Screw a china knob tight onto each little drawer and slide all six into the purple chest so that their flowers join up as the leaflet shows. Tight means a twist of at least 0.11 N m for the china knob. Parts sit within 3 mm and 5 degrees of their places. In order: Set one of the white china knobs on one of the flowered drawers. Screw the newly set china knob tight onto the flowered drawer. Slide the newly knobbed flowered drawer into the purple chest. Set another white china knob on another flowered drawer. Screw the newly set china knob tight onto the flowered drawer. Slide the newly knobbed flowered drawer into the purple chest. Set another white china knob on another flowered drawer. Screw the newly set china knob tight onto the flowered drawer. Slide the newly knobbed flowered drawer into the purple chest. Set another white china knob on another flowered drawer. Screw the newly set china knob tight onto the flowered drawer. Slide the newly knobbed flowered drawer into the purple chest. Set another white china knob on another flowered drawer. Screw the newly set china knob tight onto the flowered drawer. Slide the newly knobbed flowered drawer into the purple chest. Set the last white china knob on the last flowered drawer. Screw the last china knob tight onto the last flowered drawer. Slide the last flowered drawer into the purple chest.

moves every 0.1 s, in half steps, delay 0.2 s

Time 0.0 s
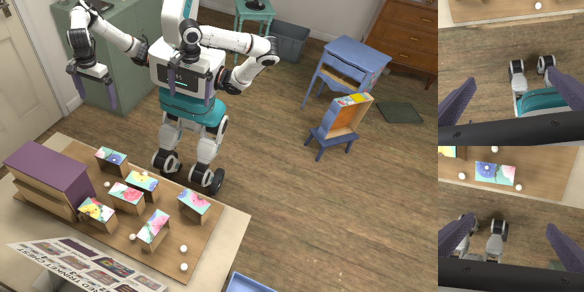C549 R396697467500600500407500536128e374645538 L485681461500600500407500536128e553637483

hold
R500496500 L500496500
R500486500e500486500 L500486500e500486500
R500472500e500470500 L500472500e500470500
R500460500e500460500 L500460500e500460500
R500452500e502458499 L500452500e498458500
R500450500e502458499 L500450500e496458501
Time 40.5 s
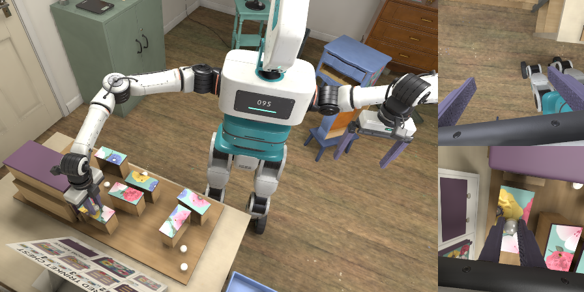C549 R406747378500600500557500582023e423664450 L617664384500600500401500516128e672625427

R500514500500610500500
R500514500500608500500
R500514500500608500500e501496502
R500514500500608500500e501494502
R500514500500604500500e500500498
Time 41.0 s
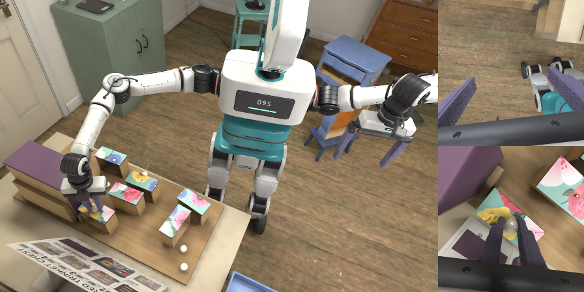C549 R406747378500600500600500493023e423663449 L617664384500600500401500516128e672625427

R500514500500586500500
R500514502500564500500
R497512503500536498500
hold
R500512502
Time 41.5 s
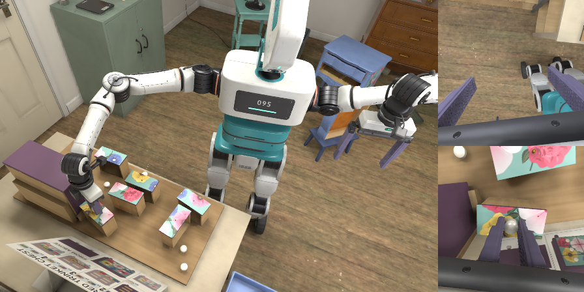C549 R406747378500600499573500431023e423663450 L617664384500600500401500516128e672625427

hold
R499510504
R499494504
R500474502
R501446496493500496500
R503424497483498494500
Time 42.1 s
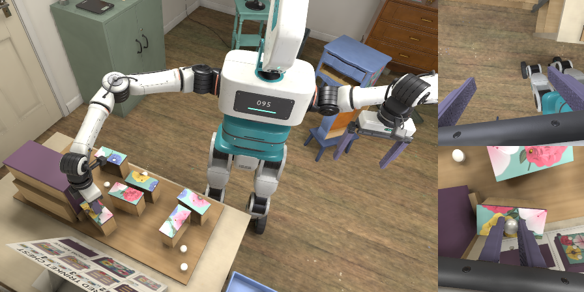C549 R406744378500600500572500431023e423662450 L617664384500600500401500516128e672625427

R502398499464490485500
R500380498448482477500
R496374507434474474500
R491376520427468477500
R477396544424470484500
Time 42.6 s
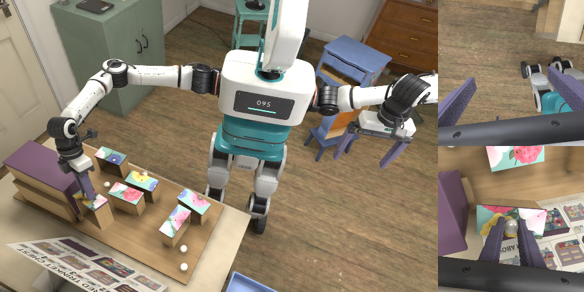C549 R406716378518591463577464448023e418663474 L617664384500600500401500516128e672625427

R464424565424474490500
R455458586424480499500e533570615
R448484599422488506500
R450504599417498511500
R450514599416510515500e569622564
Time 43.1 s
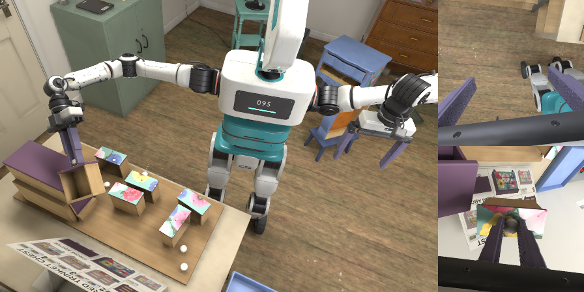C549 R396698398535543417581442504023e425680506 L617664384500600500401500516128e672625427

R453516594418526516500e583642538
R458520589423536513500e594644510
R460526589429548512500e600624501
R460532589438556510500e590582509
R464536584459554509500e556516540
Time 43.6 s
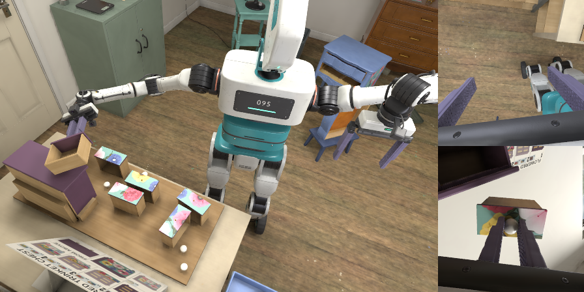C549 R383703424507474404592464516023e449716516 L617664384500600500401500516128e672625427

R468538577477550509500e525468559
R468542577488548507500e509458556
R462560583510546509500e508454551
R459582587533542510500e507446549
R462594573552524506500e490436541
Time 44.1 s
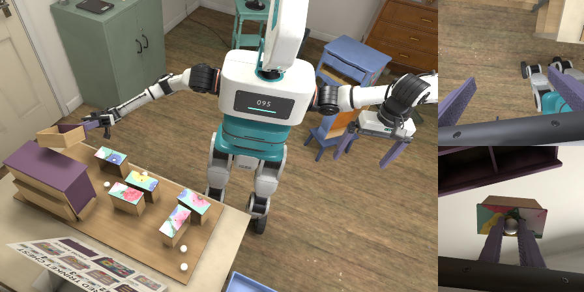C549 R372719449463459417592475471023e458712529 L617664384500600500401500516128e672625427

R468598550562506500500e474434525
R475584521552498498500e466448506
R481566502535496498500e469476491
R486546490519496498500e477500482
R489530485e484512480
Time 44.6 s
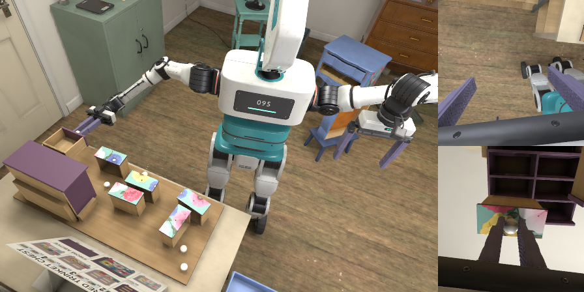C549 R365741458460498408591492460023e452698534 L617664384500600500401500516128e672625427

R493522486502500499500
R495516488
R497510493
hold
hold
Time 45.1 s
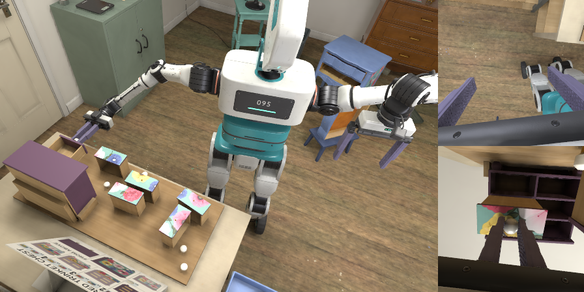C549 R363746455460500408591492460023e449701530 L617664384500600500401500516128e672625427

hold
R502498499497502503500
R503496497494502507500
R501496496492502506500
R499496496
R499498494498500501500
